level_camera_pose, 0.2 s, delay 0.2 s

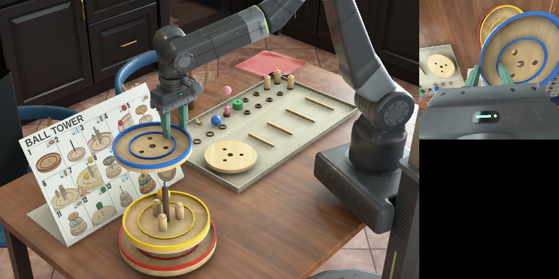R -91 856 1356, -1 100 -4, -71 -3 -71, 42. Base. Camera 1152, 0 55 84, 100 1 0
R477714589499600496429497429042 B500500500

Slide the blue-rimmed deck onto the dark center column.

R475717585498600495449495414032
